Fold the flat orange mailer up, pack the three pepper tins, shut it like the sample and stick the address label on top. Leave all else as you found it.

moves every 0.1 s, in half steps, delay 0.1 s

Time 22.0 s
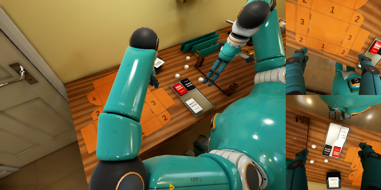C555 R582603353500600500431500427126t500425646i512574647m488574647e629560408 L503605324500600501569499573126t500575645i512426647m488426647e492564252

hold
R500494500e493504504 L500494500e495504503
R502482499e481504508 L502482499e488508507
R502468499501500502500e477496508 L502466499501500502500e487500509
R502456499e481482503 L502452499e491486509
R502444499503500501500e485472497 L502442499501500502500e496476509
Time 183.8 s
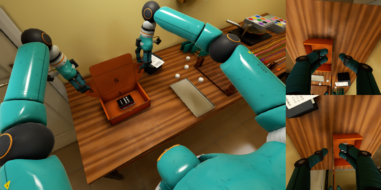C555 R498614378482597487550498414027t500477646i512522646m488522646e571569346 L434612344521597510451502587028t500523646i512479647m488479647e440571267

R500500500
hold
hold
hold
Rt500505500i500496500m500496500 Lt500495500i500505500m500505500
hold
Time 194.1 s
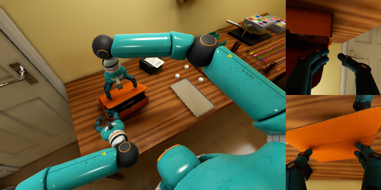C555 R477619340509599505409510460110t500436646i512564647m488563647e546561334 L454627312445543571423505437021t500519645i512481646m488481647e420598235

L447502494499478471500
L453500503500484467500
R499504497 L459498509501488465500
R497508493501498503500 L463496514502490463500
R499512487502502501500 L468496517504492464500
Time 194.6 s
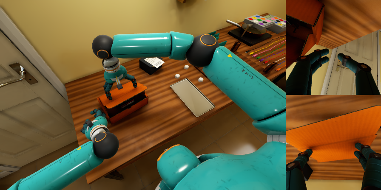C555 R477619340509599505409510460109t500436646i512561647m488563647e546561334 L441627311449560562439526425021t500520645i512481646m488481647e415594224

R503512481505512496500 L469494518504492464500
R506512475509520494500i500501500 L471496519504492464500
R507512474509524494500i500502500 L471496519504492464500
R509512475508524495500i500503500 L473496521503490466500
R508510477508526495500i500503500 L474496522503488466500
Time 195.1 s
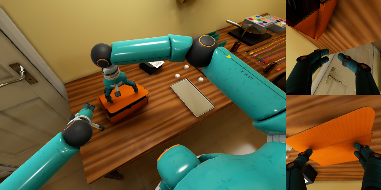C555 R478622335512599509404514475108t500436646i512560647m488563647e545561333 L434626317467572561457546422021t500520645i512481646m488481647e413592218

R507510478509528494500i500503500 L478498524503486466500
R505510477509528494500i500503500 L478500524502486468500
R504512479510526495500 L481500526502484468500
R506514480510526495500 L486500526502482468500
R505512484507520497500 L487502527500480469500e504502519
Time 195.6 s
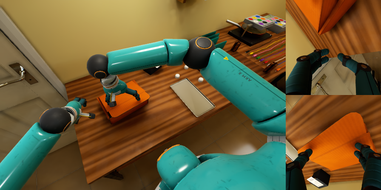C555 R480625329519597514402519501110t500436646i512563647m488563647e542562331 L428626323482579559484557419021t500520645i512481646m488481647e414594220

L489504529499480471500
L489502529498480470500
R499500502501500498500i500500499 L491504530498480470500
Re498492496 L491504530498478473500
L492504528498478473500
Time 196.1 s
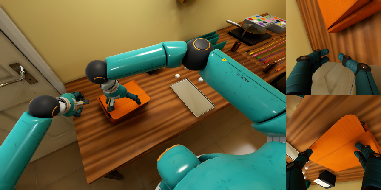C555 R480626327521597515402520508110t500436646i512564646m488563647e541561330 L426627331495583556516556419021t500520645i512481646m488481647e416595227

L492504528498478470500
Ri500499500 L492504528498478470500
L493504522498484480500
L496500510501492491500
Ri500499501 L499500502501498498500
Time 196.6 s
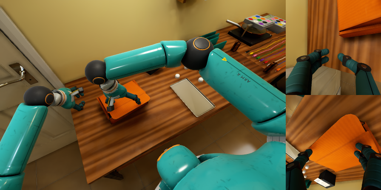C555 R480626328521597515402520508110t500436646i512564646m488563647e541561330 L424628337504584554542548423021t500520645i512481646m488481647e418597233

hold
hold
Ri500498501
R500504500499500502500 L500500500498500499500
R500516500494500510500 L498500506497494493500
R498528499488500516500 L499502513498490489500
